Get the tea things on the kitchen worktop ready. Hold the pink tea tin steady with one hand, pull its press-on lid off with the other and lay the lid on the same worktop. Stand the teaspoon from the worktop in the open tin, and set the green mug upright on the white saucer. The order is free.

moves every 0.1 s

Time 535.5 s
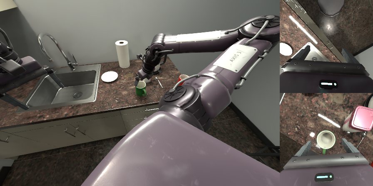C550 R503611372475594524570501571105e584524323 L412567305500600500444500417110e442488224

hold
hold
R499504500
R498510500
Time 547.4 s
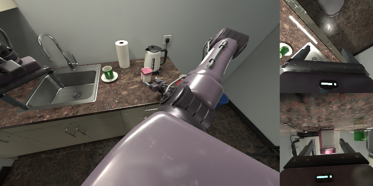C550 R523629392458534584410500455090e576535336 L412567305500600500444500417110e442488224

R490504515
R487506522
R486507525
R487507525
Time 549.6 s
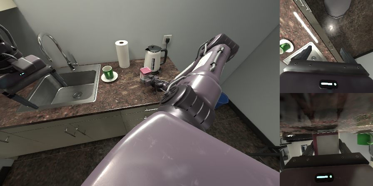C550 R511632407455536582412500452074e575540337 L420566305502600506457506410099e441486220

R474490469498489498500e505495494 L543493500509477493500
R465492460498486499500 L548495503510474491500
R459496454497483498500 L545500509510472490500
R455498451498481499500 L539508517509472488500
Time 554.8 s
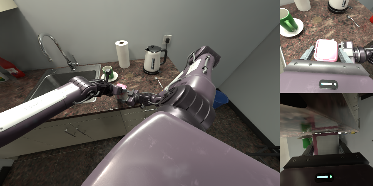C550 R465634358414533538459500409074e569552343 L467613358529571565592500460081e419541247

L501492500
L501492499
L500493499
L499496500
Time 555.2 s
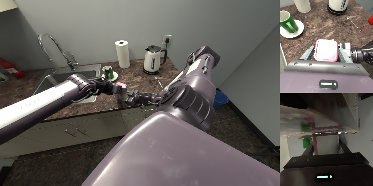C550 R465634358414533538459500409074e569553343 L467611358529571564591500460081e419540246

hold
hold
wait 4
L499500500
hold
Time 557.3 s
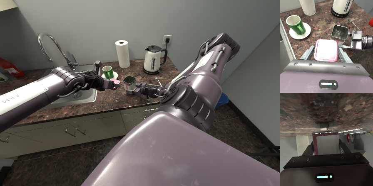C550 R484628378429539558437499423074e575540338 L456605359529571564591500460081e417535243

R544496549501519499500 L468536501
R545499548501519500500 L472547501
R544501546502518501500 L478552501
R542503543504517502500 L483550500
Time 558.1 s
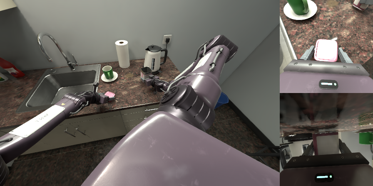C550 R513633410458533584411499455074e575541338 L442639360529571564591500460081e418557245

R503505501 L500507497
R500502499 L501503497
hold
hold
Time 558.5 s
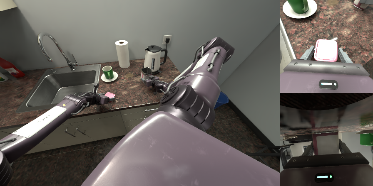C550 R513634410458533585410500456074e574543339 L442640360529571565592500460081e419558245

hold
L500499498
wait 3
R500500498500500500517 L501499499500500500521
hold
hold
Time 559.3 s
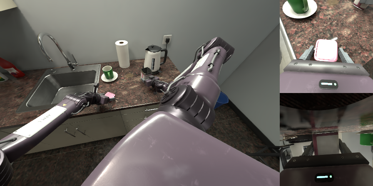C550 R513634410458533585410500455082e574543339 L442640361529571564591500460092e419558245

hold
hold
hold
R502498497 L500497498
R503497494 L500493498
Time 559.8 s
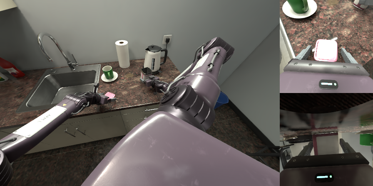C550 R513634410458533585410500456091e574543339 L442640360529571564591500460102e419558245

R505495488 L501485497
R509493480 L501472497
R513491474 L500462498
R517490471498501499500 L500458498
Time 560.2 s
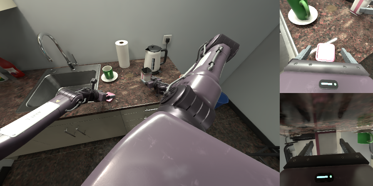C550 R517632402458533585410500456091e575539337 L442629360529571565592500460102e416551243

R519491472495501498460 L501461498
R521492478490501496460 L500470499
R523494486485501494460 L500481499
R525496495479502492500 L500491499
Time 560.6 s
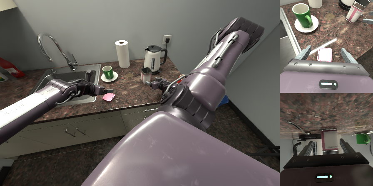C550 R526629394462547579410499457091e578525330 L442616360529571564591500460102e415543242

R527498500474503490500
R530498502472503488460
R530498502472504487465
R527497501476505489500
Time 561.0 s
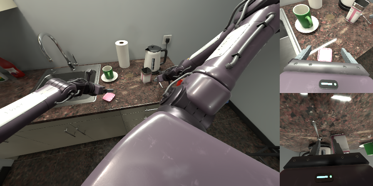C550 R538628395476580555407498462035e575508321 L442616361529571564591500460102e415543242

R522497501481504491500
R515498500486502493500
R508498499492501496500
R503499498497501498500 L500498498
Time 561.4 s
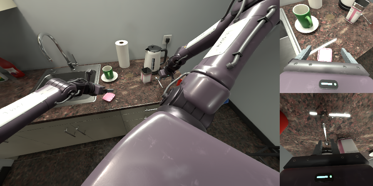C550 R545627395486592537406499466029e571505322 L442616360529571564591500460102e415543242

hold
hold
hold
hold
hold
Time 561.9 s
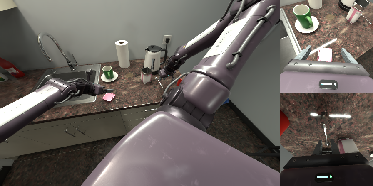C550 R545627395487592537406500467029e571505322 L442616360529571564591500460102e415543242

L501499497
hold
hold
hold
R501503498500499500500
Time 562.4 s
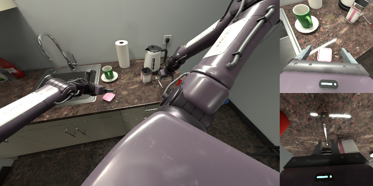C550 R545627395487592537406500467029e571505322 L442616360529571564591500460102e414543242

R501508497
R501515497500499500500
R501521497500499500500
R501522497500499500500
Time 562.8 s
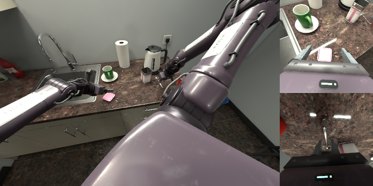C550 R545634395487592536406500465029e572509326 L442616360529571564591500460102e414543242

R501520498
R500515498
R501509499501500500472
R501505498
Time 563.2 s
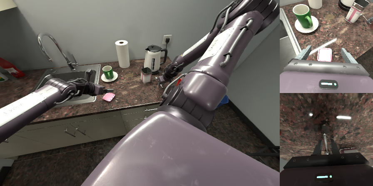C550 R545641394486592536406500465029e572514329 L442616360529571564591500460102e414543242

R500503498
hold
hold
hold
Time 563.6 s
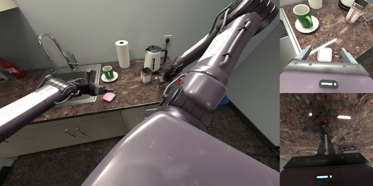C550 R545642395486592537406500465008e572514330 L442616360529571565591500460102e415543243

hold
L501499499
hold
hold
R501497498
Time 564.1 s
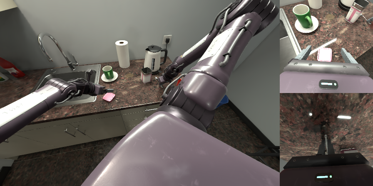C550 R545642395486592537406500465008e572514330 L442616360529571564591500460102e415543242

R501492499500501500500
R499483499500504502500
R498475499500508504500
R497468500500514507500
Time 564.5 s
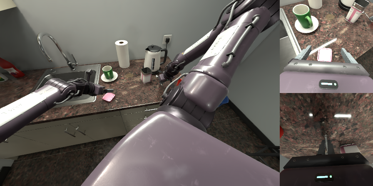C550 R545637394486592537405498469008e572510326 L442616360529571564591500460102e414543241

R496465501499520511500
R496465501499525514500
R496466502499528515500 L501499499
R495466502499528516500
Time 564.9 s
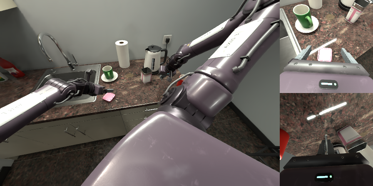C550 R543621396483589542403478507008e576505316 L442616360529571564591500460102e414543242

R495465503499529517500
R494465502498529517500
R494465502497528518500
R495466502497528519500
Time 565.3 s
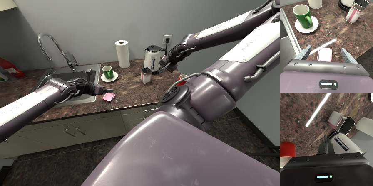C550 R541606397479586547424456547008e581503306 L442616360529571564591500460102e414543242

R495465503498528519500e514508484
R495465502497527519500e521520486
R495465502497527519500e524529489
R494467503496527520500e521532495
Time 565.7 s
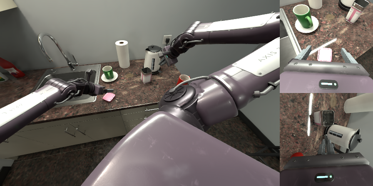C550 R539593399476582552459443571008e590511298 L442616360529571564591500460102e415543242

R492469503496526520500e515528501
R488473505496525520500e508520507
R484479508496525521500
R479486511496526522500
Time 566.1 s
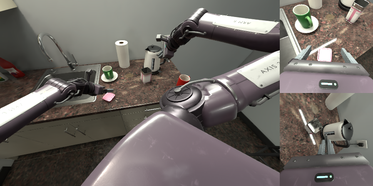C550 R534580402474577557508442581008e594520300 L442616360529571564591500460102e414543242

R475492513495525522500
R472498514495524523500
R472502514495524523500
R474507512495524523500
